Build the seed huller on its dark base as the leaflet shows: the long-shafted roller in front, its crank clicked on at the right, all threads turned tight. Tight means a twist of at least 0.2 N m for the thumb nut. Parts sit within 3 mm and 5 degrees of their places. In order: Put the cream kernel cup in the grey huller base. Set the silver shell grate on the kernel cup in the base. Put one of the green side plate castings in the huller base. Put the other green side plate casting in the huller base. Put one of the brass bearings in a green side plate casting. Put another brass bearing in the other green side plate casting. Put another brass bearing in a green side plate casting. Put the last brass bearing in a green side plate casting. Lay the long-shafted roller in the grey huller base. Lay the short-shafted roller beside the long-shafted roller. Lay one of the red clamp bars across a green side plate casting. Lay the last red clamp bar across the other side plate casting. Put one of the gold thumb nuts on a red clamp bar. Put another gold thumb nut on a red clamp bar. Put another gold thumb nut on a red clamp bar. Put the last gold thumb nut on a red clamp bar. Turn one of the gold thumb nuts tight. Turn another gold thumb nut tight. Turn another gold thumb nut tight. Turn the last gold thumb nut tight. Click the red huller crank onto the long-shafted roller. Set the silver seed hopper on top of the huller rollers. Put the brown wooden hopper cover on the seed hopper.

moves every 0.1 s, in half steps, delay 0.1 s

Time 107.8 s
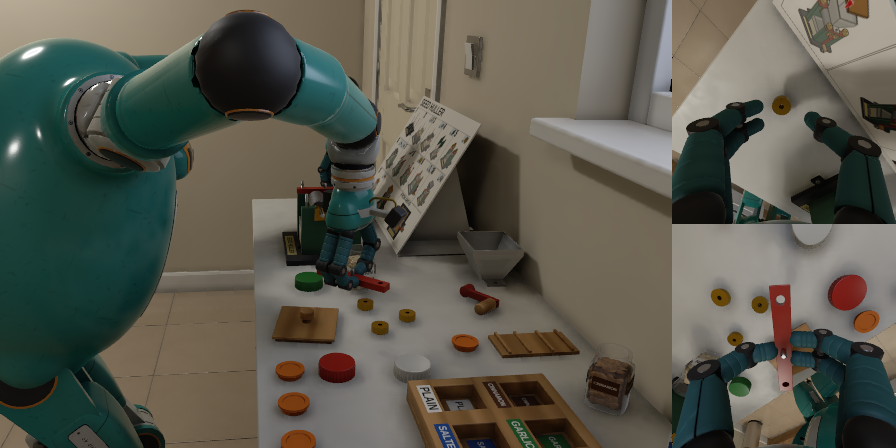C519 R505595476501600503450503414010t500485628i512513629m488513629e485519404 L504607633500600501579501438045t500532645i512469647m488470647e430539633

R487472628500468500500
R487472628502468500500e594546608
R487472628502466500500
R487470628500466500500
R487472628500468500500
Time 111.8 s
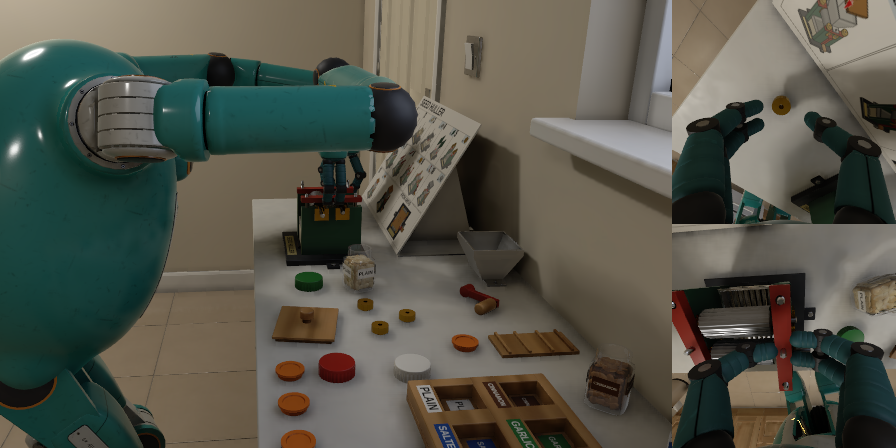C519 R497590549499600503513503401010t500486629i512513629m488513629e516538475 L504607633500600501579501438045t500532645i512469647m488470647e430539633

R500500498498498500500
R498500498
R496502502500500500500
hold
R500500504
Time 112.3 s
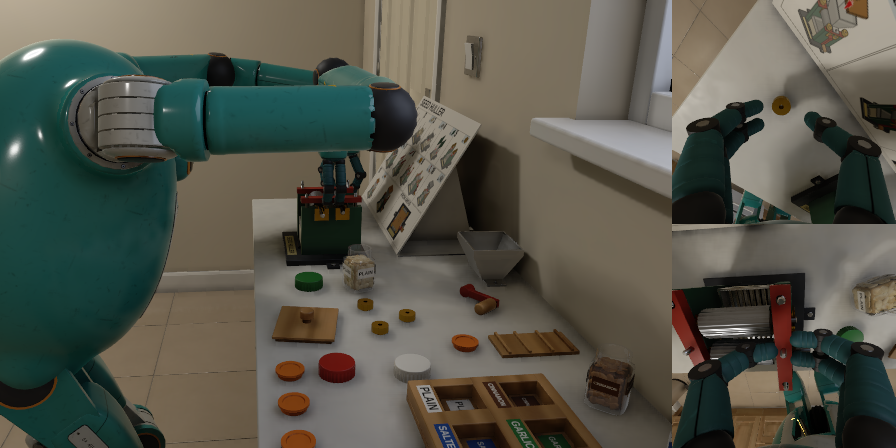C519 R497591549499600502514502401010t500486629i512513629m488513629e516538475 L504607633500600501579501438045t500532645i512469647m488470647e430539633

R502504504
R500508504
R500512502
R500512502
R500510500
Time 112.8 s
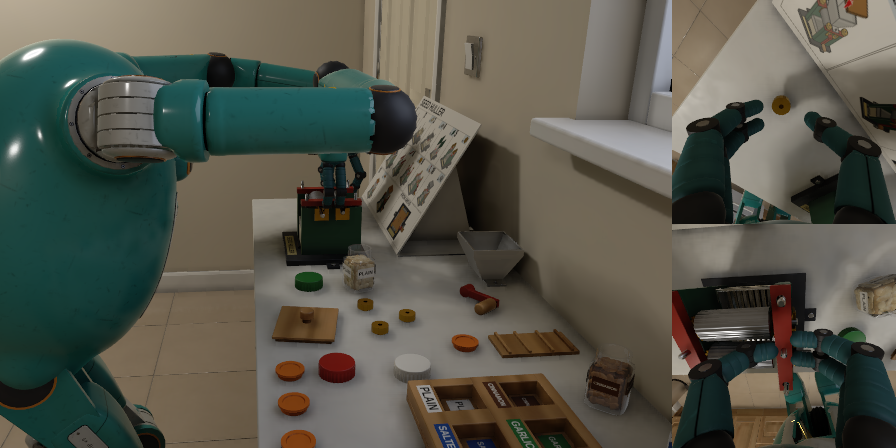C519 R497593549499600502514502401010t500486629i512514629m488514629e516539475 L504607633500600501579501438045t500532645i512469647m488470647e430539633

hold
hold
R500500500
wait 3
R500502500t500507496i500493496m500493496
R500504502t500502499i500498499m500498499
Rt500499500i500501500m500501500
Rt500498500i500502500m500502500
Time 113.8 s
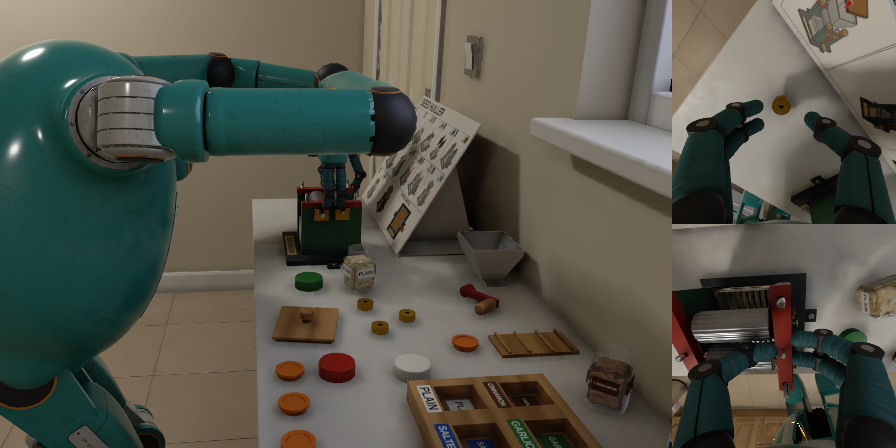C519 R497593549499600503514503401012t500485629i512514630m488514630e516539475 L504607633500600501579501438045t500532645i512469647m488470647e430539633

R500504500t500496500i500503500m500503500
Rt500495500i500504500m500504500
Rt500491500i500509501m500509501
R500498500t500491500i500510501m500510501
R500484498t500492501i500510502m500510502
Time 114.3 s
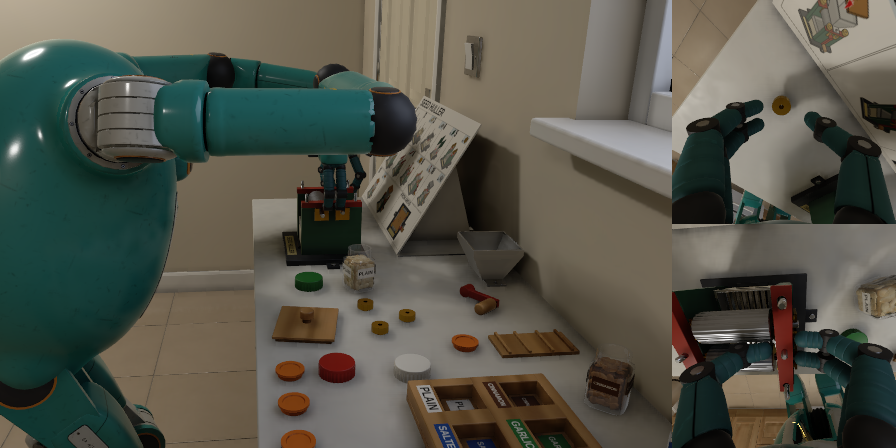C519 R497593549499600502514502401029t500476629i512522630m488522630e516539475 L504607633500600501579501438045t500532645i512469647m488470647e430539633

R501468494t500495501i500503501m500503501
R512468475500504500500t500501500i500499500m500499500
R526478450500508500500i500497500m500497500
R541488416498512500500t500503500
R549498395498514500500
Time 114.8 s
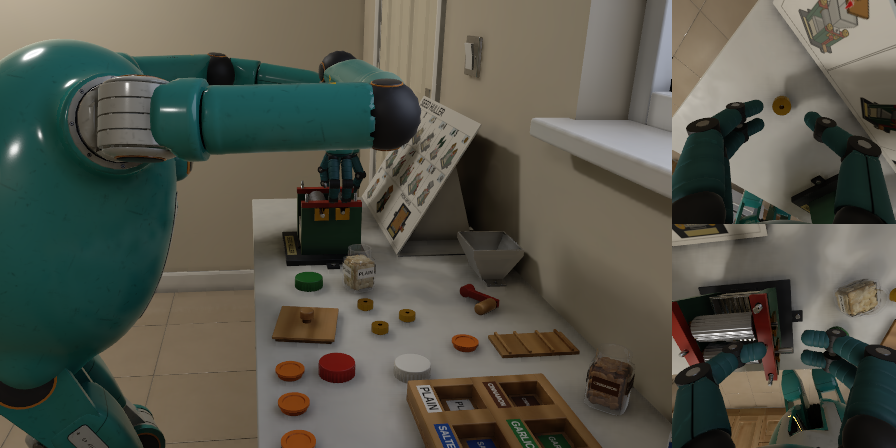C519 R502587538499600502508502400032t500474629i512524630m488524630e516535464 L504607633500600501579501438045t500532645i512469647m488470647e430539633

R544512406498514502500
R532526431498512500500
R519536464498508500500
R507540489500506500500
R500526498
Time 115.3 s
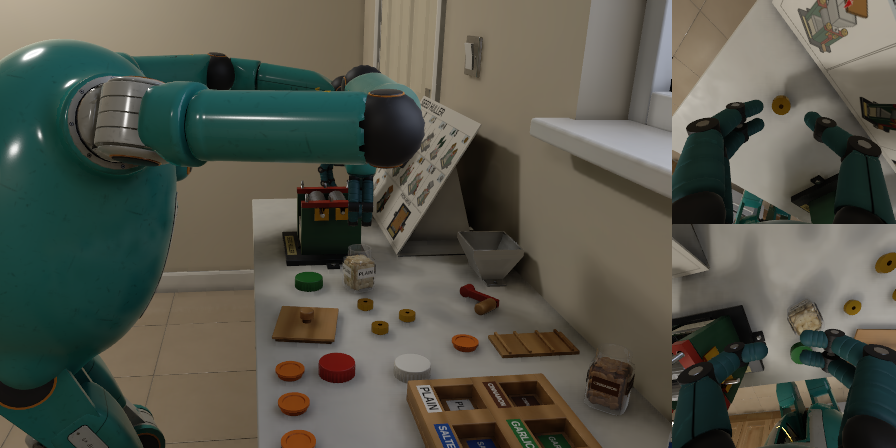C519 R510594523499600502498502400031t500475630i512523630m488523630e514538447 L504607633500600501579501438045t500532645i512469647m488470647e430539633

R498508500
R500500500
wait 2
Rt500495506i500506506m500506506
Rt500482514i500521515m500521515
Rt500465516i500539516m500539516
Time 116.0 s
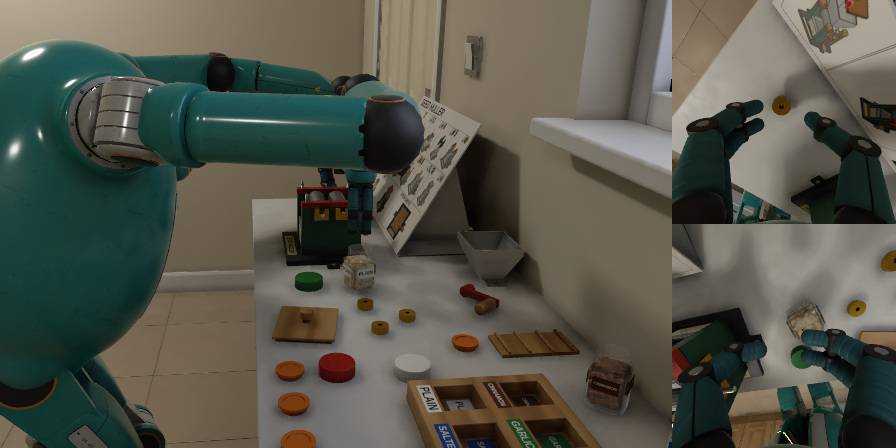C519 R510595523499600502498502400045t500469637i512531638m488531638e514538447 L504607633500600501579501438045t500532645i512469647m488470647e430539633

Rt500458509i500542509m500542509
hold
Rt500483499i500513499m500513499
Rt500494499i500504499m500504499
hold
R502500498t500504500i500496500m500496500
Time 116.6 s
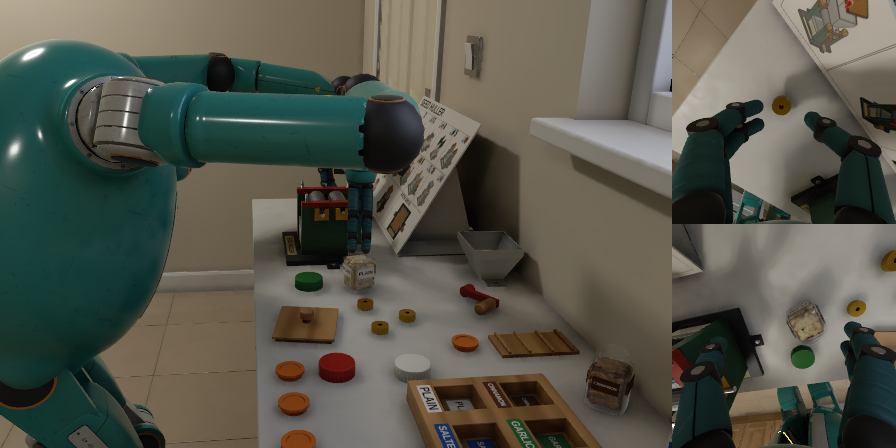C519 R510595523499600502498502400126t500425646i512574647m488574647e514538447 L504607633500600501579501438045t500532645i512469647m488470647e430539633

R512502477498504500500t500512500i500488500m500488500
R524504452498508500500i500488500m500488500
R539506418500512500500t500510499i500490499m500489499
R551508393500516500500t500507499i500490499m500489499e463474403
R556510383498518500500t500506500i500489500m500489500
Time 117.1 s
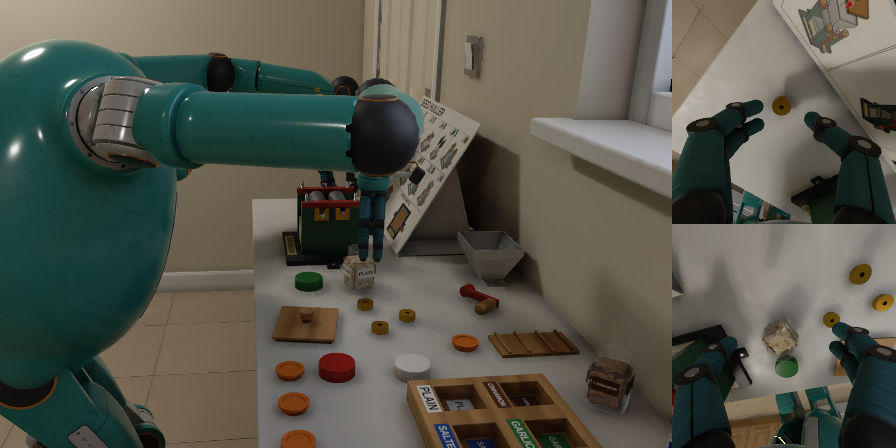C519 R519596503499600501487501401097t500441646i512556646m488555646e509535432 L504607632500600501579501438045t500532645i512469647m488470647e430539633

R554512385498518500500t500505500i500488500m500488500
R546520404498516500500t500506500i500487500m500487500
R534530427498512500500t500508500i500488500m500488500
R519540460498510500500t500509500i500488500m500488500
R507540485500508500500t500509500i500488500m500488500
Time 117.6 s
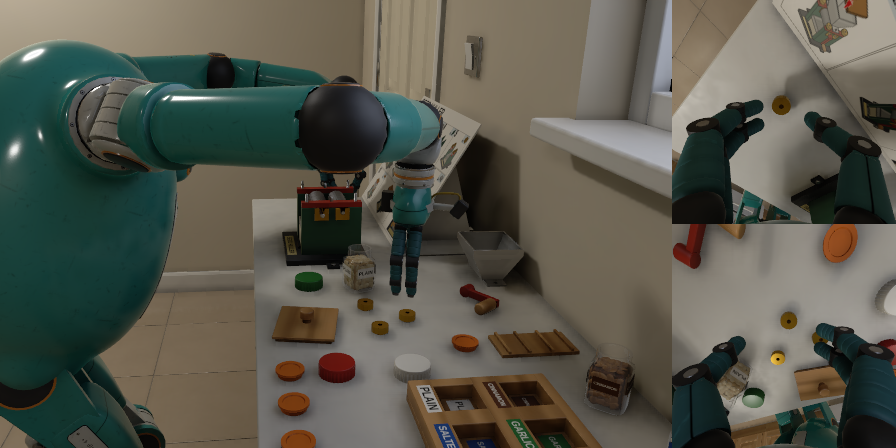C519 R528603484499600500476500403071t500450646i512540647m488539647e500532416 L504607633500600501579501438045t500532645i512469647m488470647e430539633

R502526500t500509500i500495500m500495500
Rt500509500i500495500m500495500
Rt500510500i500497500
R498500500t500501500i500498500m500498500
Rt500508499i500492499m500492499
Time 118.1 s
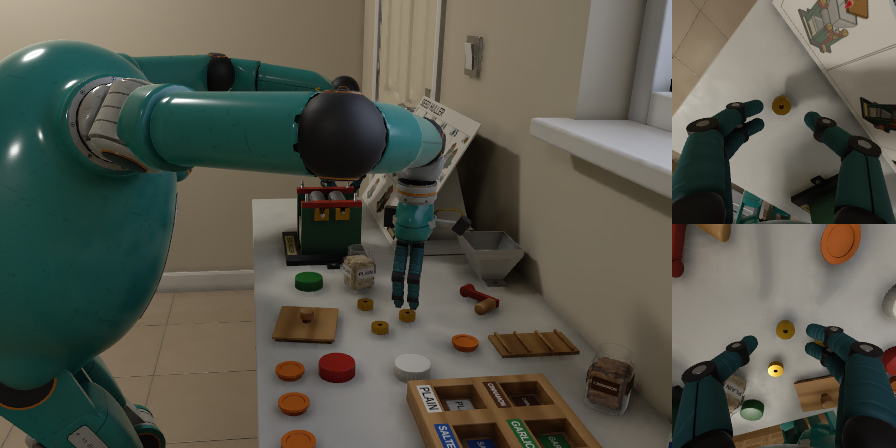C519 R528606484499600500474500403051t500463646i512532647m488531647e500533416 L504607633500600501579501438045t500532645i512469647m488470647e430539633

Rt500505500i500499500m500499500
Rm500501500
R500512500t500502500
R500530500i500499500m500499500
R500540500t500505500i500496500m500496500
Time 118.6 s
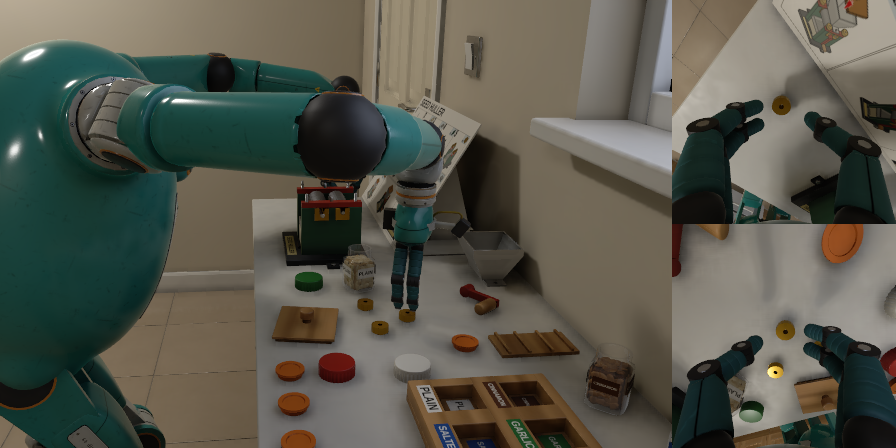C519 R528610484499600500474500403044t500468646i512529647m488529646e501534417 L504607633500600501579501438045t500532645i512469647m488470647e430539633

R500540500500500498500t500506500i500495500m500495500
R500528500t500512500i500488500m500488500
R500512500t500512500i500488500m500489500
Rt500512500i500488500m500488500
Rt500505499i500497499m500497499
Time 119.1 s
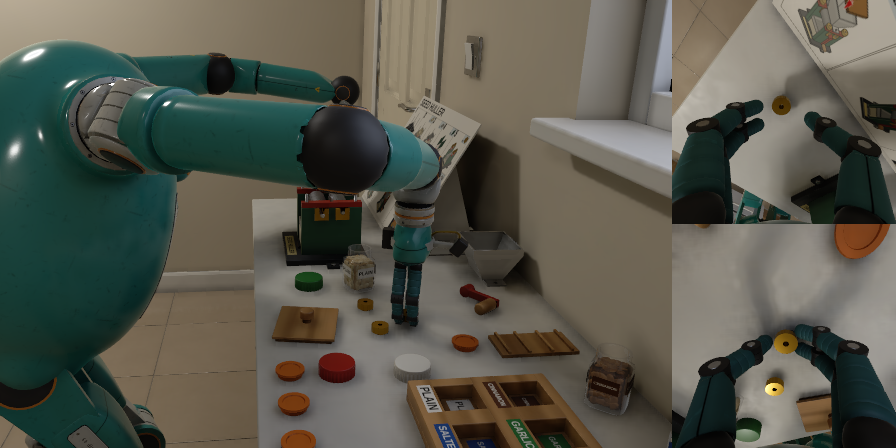C519 R528615484500600500474500403018t500481646i512516647m488517647e501537417 L504607633500600501579501438045t500532645i512469647m488470647e430539633

Rt500510496i500494497m500493497
Rt500515493i500490495m500489495
hold
Rt500515494i500490497m500488496
R500488500t500514494
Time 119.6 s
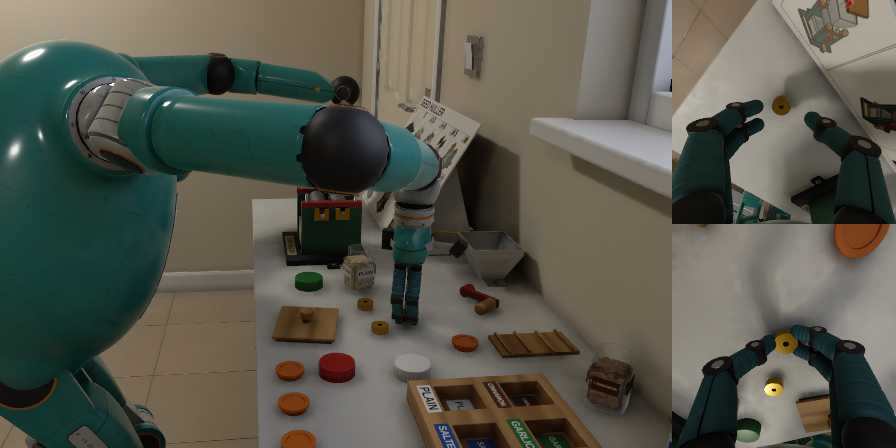C519 R528615484499600500474500403014t500484645i512515645m488516646e501537417 L504607633500600501579501438045t500532645i512469647m488470647e430539633

R500468502
R497454510500498500500i500489496
R494454525500496500500
R486454551500492500500e521492534
R477450580500486500500
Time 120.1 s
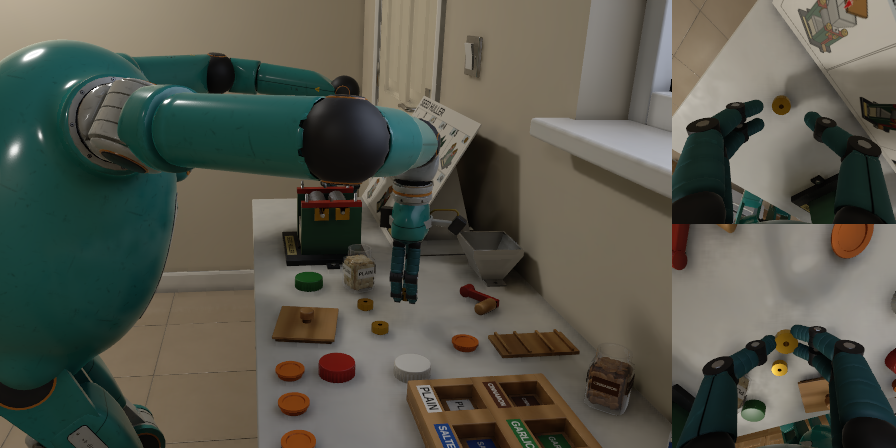C519 R527604490500600500477500403014t500484645i512515646m488516646e503534420 L504607633500600501579501438045t500532645i512469647m488470647e430539633

R473448599500484500500
R469450605500482502500
R469450607500482502500
R469450609500482500500
R469450607500482500500
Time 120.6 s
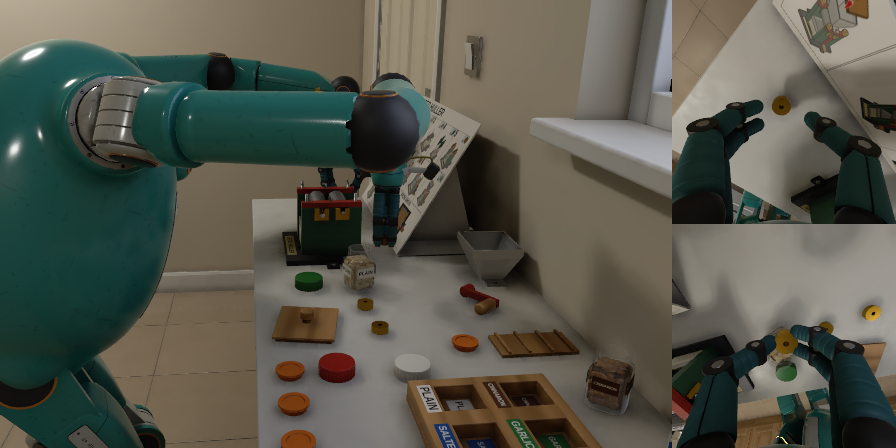C519 R519591518499600500494500400014t500484645i512515646m488516646e513536443 L504607633500600501579501438045t500532645i512469647m488470647e430539633

R469450607500482500500e519482607
R469450605500484500500
R469452605500484500500
R472462593502484500500
R480478572502488500500
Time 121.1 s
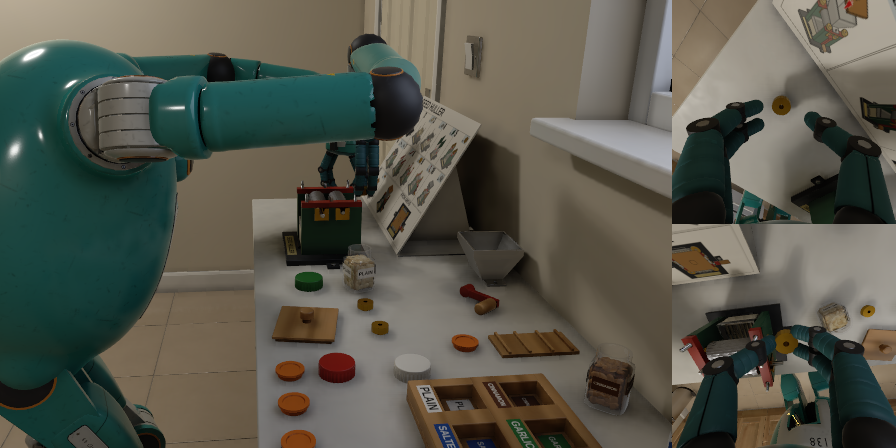C519 R511578546499600499510500400014t500484645i512515646m488516646e516531472 L504607633500600501579501438045t500532645i512469647m488470647e430539633

R490496543500492498500
R496516518
R498518504
R500510498
R500502498502500500500
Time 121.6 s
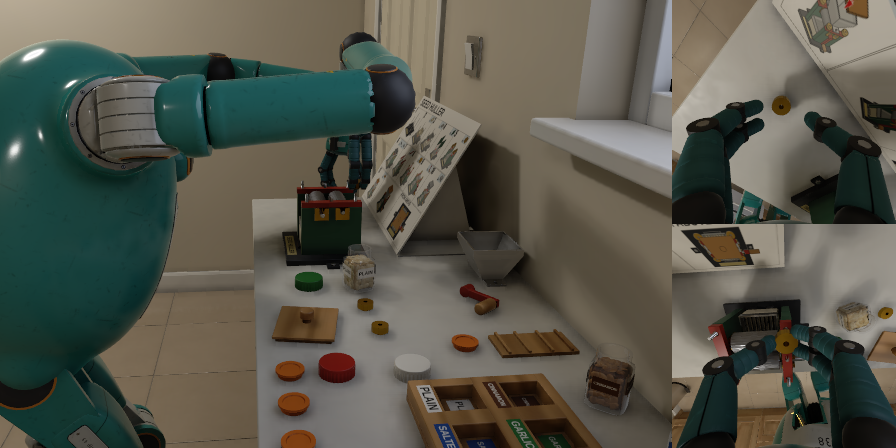C519 R509580551500600499513499401014t500484645i512515646m488516646e515532478 L504607633500600501579501438045t500532645i512469647m488470647e430539633

hold
hold
R500502500500500498500
R500508500497500494500
R498510502497500490500
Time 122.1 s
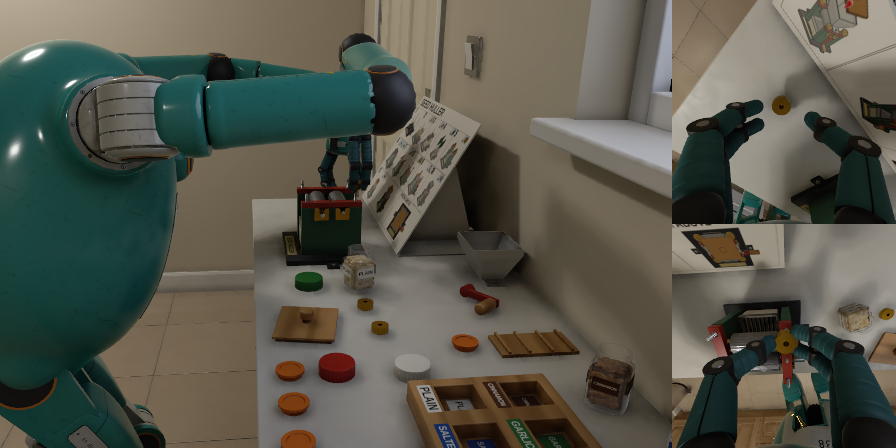C519 R509581551502600499513499401014t500484645i512515646m488516646e515532478 L504607633500600501579501438045t500532645i512469647m488470647e430539633

R498510502
R500508500
R500508498
R500508498
R500500500
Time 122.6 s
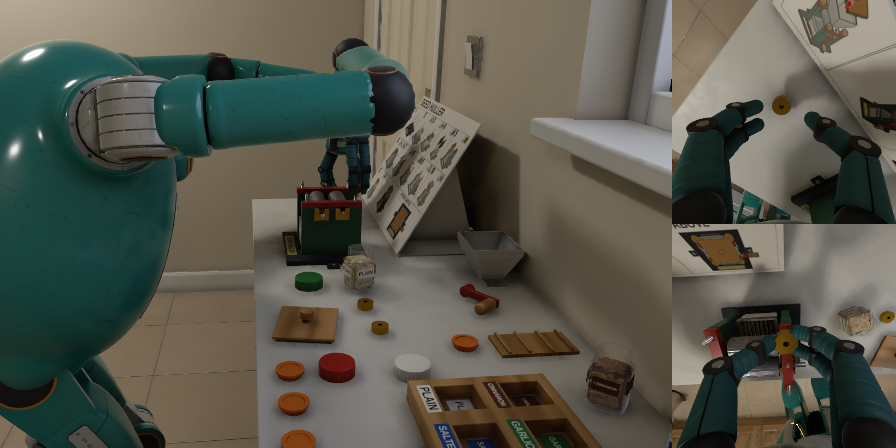C519 R509582551505600499513498401014t500484644i512515646m488516646e515532478 L504607633500600501579501438045t500532645i512469647m488470647e430539633

hold
hold
hold
hold
hold
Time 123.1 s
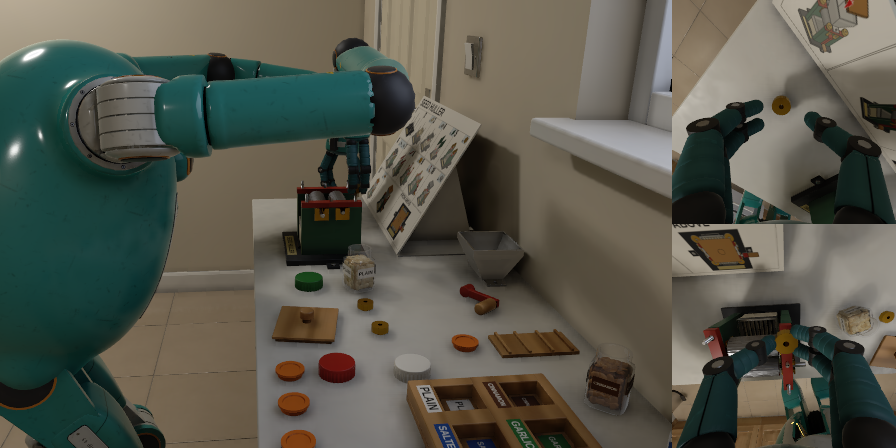C519 R509582551505600499513498401014t500484644i512515646m488516646e515532478 L504607633500600501579501438045t500532645i512469647m488470647e430539633

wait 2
R502502498498500500500
hold
R500502496
R498502496t500513495m500487495
R496500500
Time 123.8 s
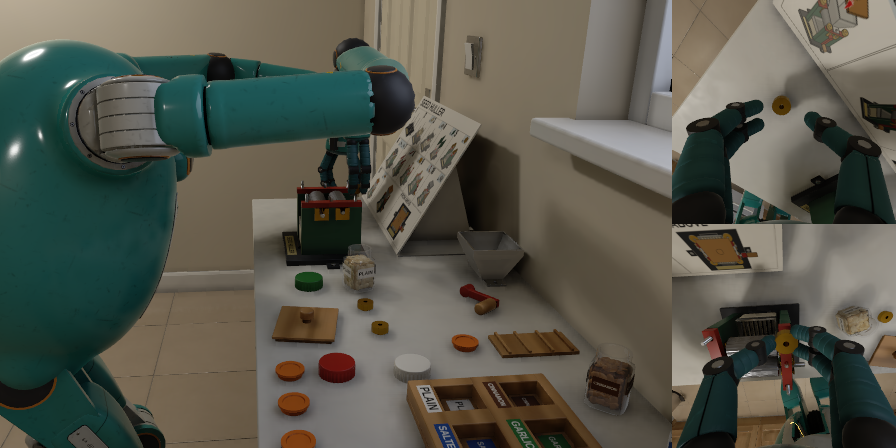C519 R509582551505600498513497401014t500484645i512515646m488516646e515532478 L504607633500600501579501438045t500532645i512469647m488470647e430539633

R498500504
hold
R502504502
R500508502
R500512500
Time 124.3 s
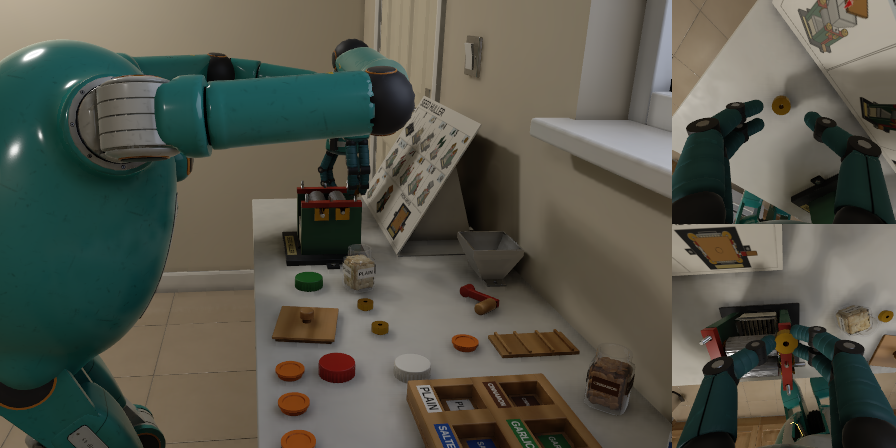C519 R509583551505600498513497401014t500484645i512515646m488516646e515533479 L504607633500600501579501438045t500532645i512469647m488470647e430539633

R500512500
R500512500
R500510500
R500506500
hold
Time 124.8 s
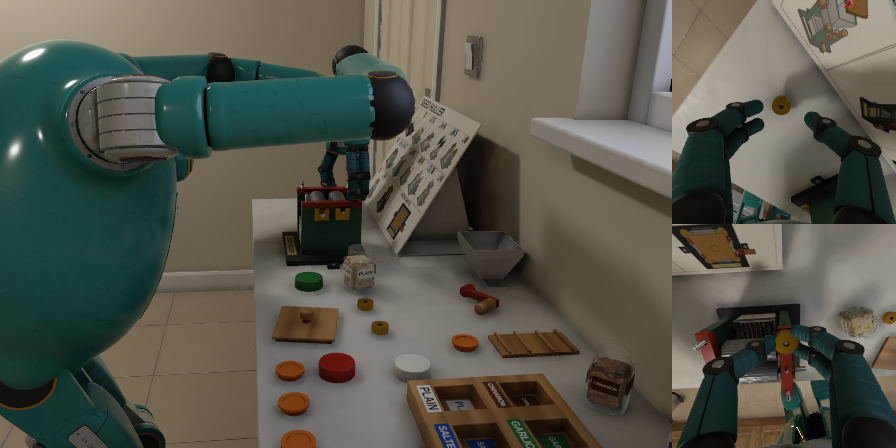C519 R509585551505600498513497401014t500484645i512515646m488516646e515534478 L504607632500600501579501438045t500532645i512469647m488470647e430539633

hold
hold
hold
hold
R500506500
R500510500
R500512500
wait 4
R500512500
R500516500
R500518500
hold
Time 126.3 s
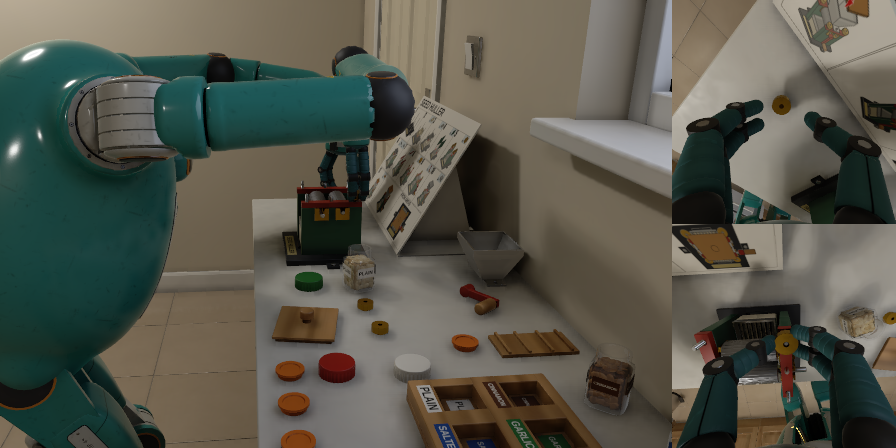C519 R509586551505600498513498401014t500484644i512515645m488516645e515534478 L504607632500600501579501438045t500532645i512469647m488470647e430539633

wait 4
R500518500
R500522500
Rt500514494i500490497m500489497
R500520500
hold
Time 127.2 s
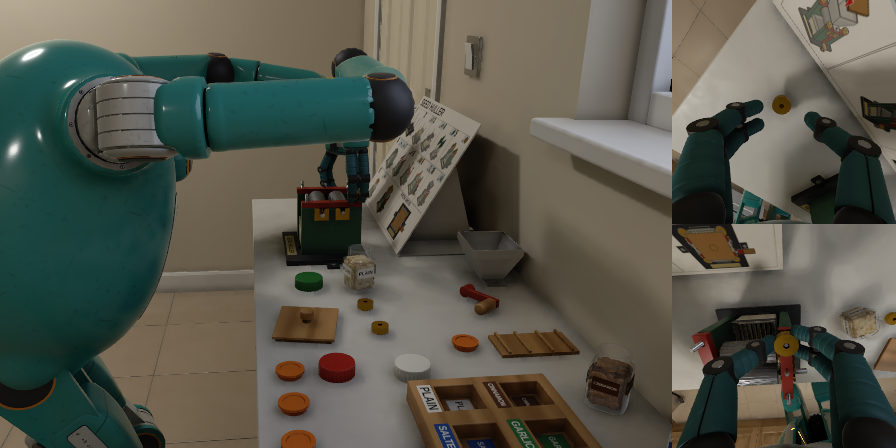C519 R509586551505600498513498401013t500485644i512515645m488516645e515535478 L504607632500600501579501438045t500532645i512469647m488470647e430539633

hold
R502500500500500500500
hold
hold
hold
hold
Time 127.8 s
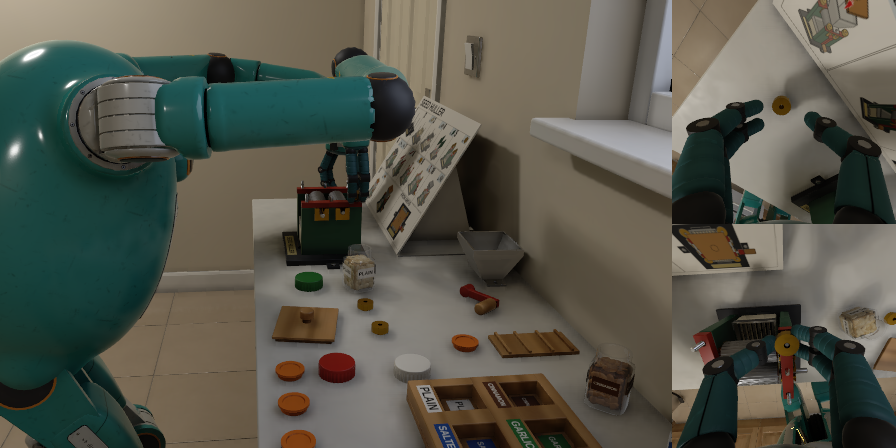C519 R509586551505600498513498401014t500485644i512516646m488516646e515534478 L504607633500600501579501438045t500532645i512469647m488470647e430539633

R500500500
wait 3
R500512500t500509497i500493498m500492498
R500520500t500502499i500498499m500498499
R500520500t500499500i500501500m500501500
R500514500t500497500i500502500m500502500
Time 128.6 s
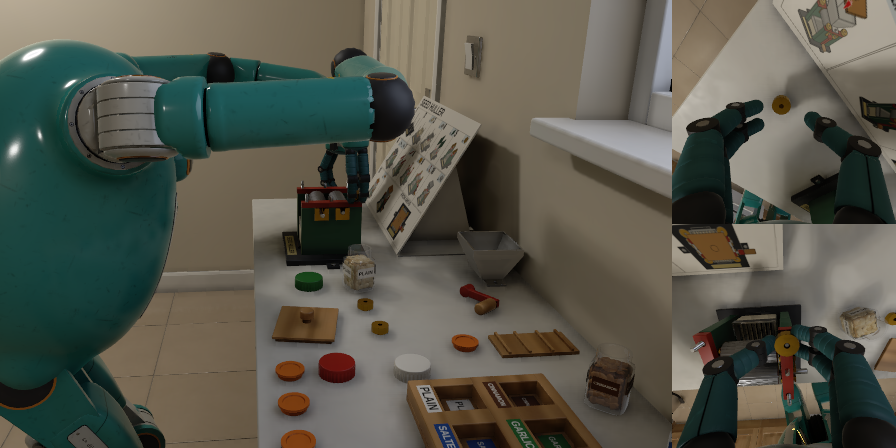C519 R509587551505600498513498401015t500484644i512516646m488516646e515536478 L504607632500600501579501438045t500532645i512469647m488470647e430539633

R500480500t500496500i500504500m500504500
R498454500t500499500i500501500m500501500
R498448496500504500500t500494500i500506500m500506500
R501456488500506502500t500488501i500511500m500511500
R504482459500510502500
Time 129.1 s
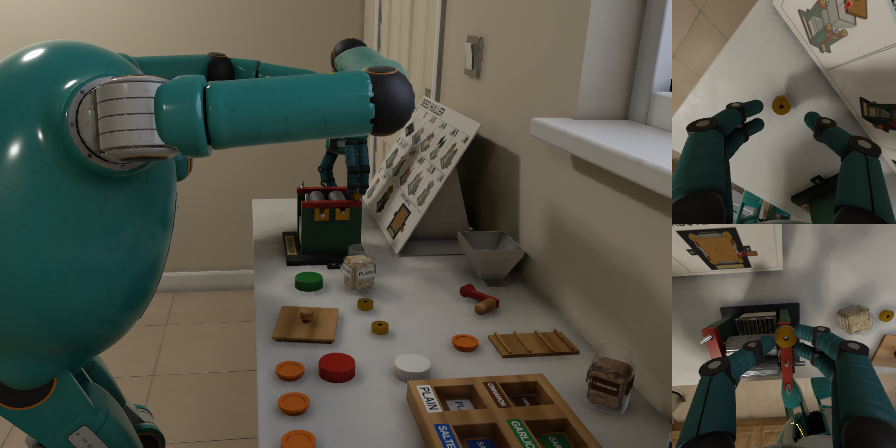C519 R508580550505600498511498401025t500479644i512521646m488521646e515531477 L504607633500600501579501438045t500532645i512469647m488470647e430539633

R508508429500512502500t500492501i500507501
R511530403500514502500
R514542386500516502500
R514548382500516504500
R512550381500516504500
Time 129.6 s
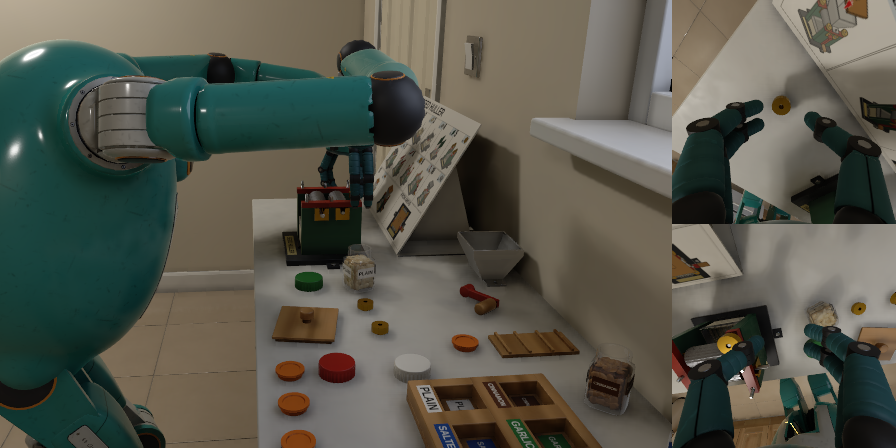C519 R511585527503600499499499400044t500469645i512530647m488530646e515534450 L504607633500600501579501438045t500532645i512469647m488470647e430539633

R512550383500516502500
R514552384500514502500
R514552384500514502500
R512552385500516504500e441476401
R512550388500516504500
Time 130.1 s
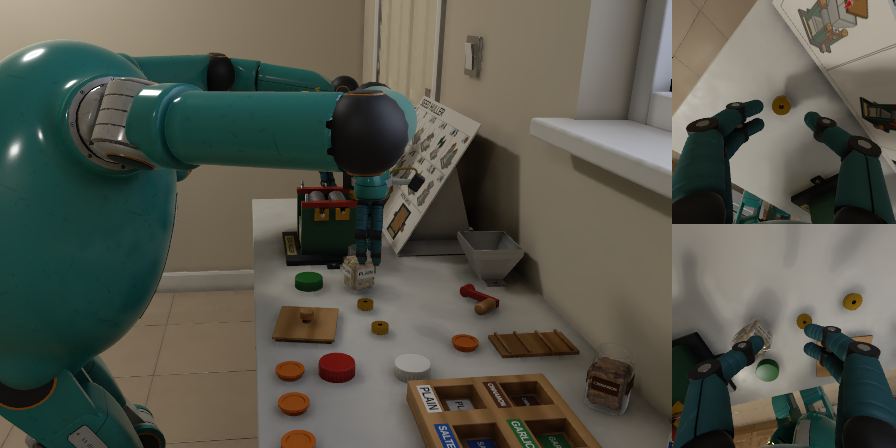C519 R514599495501600499484499401044t500469645i512530647m488530646e503532420 L504607633500600501579501438045t500532645i512469647m488470647e430539633

R511546395500514502500
R509536417500510500500
R507524443500506500500
R504512474
hold
